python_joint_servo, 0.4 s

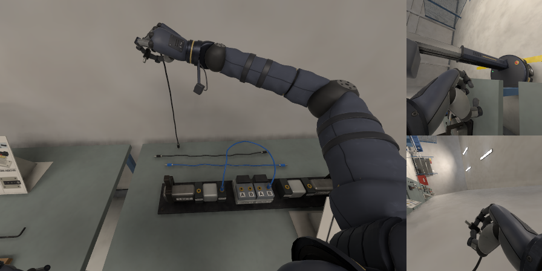R joints 93 37 -83 86 5 17 49, 656 15 597, 69 65 -32, -28 65 70, 3, tips 19 34 106, 18 58 108, 7 45 62, -10 43 56, -22 42 51. L joints 3 96 -48 108 -51 66 11, 242 383 151, 22 -39 -89, 87 49 0, 16, tips 17 -25 106, 17 -69 108, 6 -44 74, -10 -40 66, -22 -39 59. Torso joints 881. Base. Camera 128 -22 744, 68 -19 -71, -27 -96 0
right.servo_j([1.617, 0.638, -1.443, 1.500, 0.090, 0.299, 0.858])
right.gripper.move(0.003)
right.move_thumb(0.019, 0.034, 0.106)
right.move_index(0.018, 0.058, 0.108)
right.move_middle(0.007, 0.045, 0.062)
right.move_ring(-0.010, 0.043, 0.056)
right.move_little(-0.022, 0.042, 0.051)
left.servo_j([0.050, 1.671, -0.832, 1.891, -0.889, 1.147, 0.186])
left.gripper.move(0.016)
left.move_thumb(0.017, -0.025, 0.106)
left.move_index(0.017, -0.069, 0.108)
left.move_middle(0.006, -0.044, 0.074)
left.move_ring(-0.010, -0.040, 0.066)
left.move_little(-0.022, -0.039, 0.059)
torso.move(0.881)
base.move(0.000, 0.000, 0.000)

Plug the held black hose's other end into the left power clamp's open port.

right.servo_j([1.621, 0.494, -1.449, 1.363, 0.088, 0.370, 0.861])
right.gripper.move(0.000)
right.move_thumb(0.018, 0.040, 0.103)
right.move_index(0.020, 0.051, 0.104)
right.move_middle(0.007, 0.045, 0.063)
right.move_ring(-0.011, 0.043, 0.056)
right.move_little(-0.021, 0.041, 0.051)
left.servo_j([0.050, 1.672, -0.834, 1.887, -0.886, 1.148, 0.180])
left.move_index(0.017, -0.069, 0.107)
left.move_little(-0.021, -0.039, 0.059)
base.move(-0.009, 0.000, -0.071)
